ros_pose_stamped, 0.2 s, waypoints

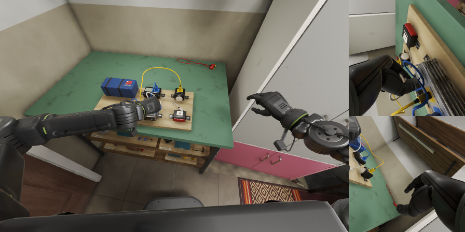R 429 -299 180, 69 11 -72, 60 46 65, 19, tips 13 18 104, 13 61 106, 5 37 62, -8 33 55, -18 33 50. L 520 82 87, 75 25 -61, -26 96 7, 3, tips 13 -28 105, 14 -49 106, 5 -37 57, -8 -35 50, -18 -34 46. Base. Head -3 53. Camera 126 -5 531, 60 -3 -80, -5 -100 0
right_pose: {position: {x: 0.4285, y: -0.2987, z: 0.1798}, orientation: {x: 0.462, y: 0.803, z: 0.235, w: 0.293}}
right_gripper: {position: 0.0185}
right_thumb: {thumb_x: 0.0127, thumb_y: 0.0178, thumb_z: 0.1043}
right_index: {index_x: 0.0127, index_y: 0.0611, index_z: 0.1055}
right_middle: {middle_x: 0.0055, middle_y: 0.0368, middle_z: 0.0624}
right_ring: {ring_x: -0.0080, ring_y: 0.0335, ring_z: 0.0551}
right_little: {little_x: -0.0177, little_y: 0.0329, little_z: 0.0500}
left_pose: {position: {x: 0.5200, y: 0.0818, z: 0.0869}, orientation: {x: -0.101, y: 0.892, z: 0.089, w: 0.431}}
left_gripper: {position: 0.0028}
left_thumb: {thumb_x: 0.0131, thumb_y: -0.0278, thumb_z: 0.1048}
left_index: {index_x: 0.0136, index_y: -0.0492, index_z: 0.1056}
left_middle: {middle_x: 0.0054, middle_y: -0.0372, middle_z: 0.0565}
left_ring: {ring_x: -0.0082, ring_y: -0.0346, ring_z: 0.0501}
left_little: {little_x: -0.0177, little_y: -0.0336, little_z: 0.0455}
base: {forward: 0.0000, left: 0.0000, turn_left: 0.000}
head: {pan: -0.049, tilt: 0.928}

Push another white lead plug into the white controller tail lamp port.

right_pose: {position: {x: 0.4284, y: -0.2985, z: 0.1799}, orientation: {x: 0.462, y: 0.803, z: 0.235, w: 0.294}}
right_thumb: {thumb_x: 0.0126, thumb_y: 0.0171, thumb_z: 0.1051}
right_index: {index_x: 0.0126, index_y: 0.0608, index_z: 0.1055}
right_middle: {middle_x: 0.0055, middle_y: 0.0369, middle_z: 0.0619}
right_ring: {ring_x: -0.0081, ring_y: 0.0336, ring_z: 0.0547}
right_little: {little_x: -0.0176, little_y: 0.0329, little_z: 0.0501}
left_pose: {position: {x: 0.5198, y: 0.0813, z: 0.0797}, orientation: {x: -0.100, y: 0.892, z: 0.090, w: 0.431}}
left_gripper: {position: 0.0000}
left_thumb: {thumb_x: 0.0140, thumb_y: -0.0337, thumb_z: 0.1034}
left_index: {index_x: 0.0136, index_y: -0.0441, index_z: 0.1044}
left_middle: {middle_x: 0.0054, middle_y: -0.0372, middle_z: 0.0567}
left_ring: {ring_x: -0.0083, ring_y: -0.0349, ring_z: 0.0495}
left_little: {little_x: -0.0178, little_y: -0.0337, little_z: 0.0452}
base: {forward: 0.0001, left: 0.0002, turn_left: 0.000}
head: {pan: -0.046, tilt: 0.928}
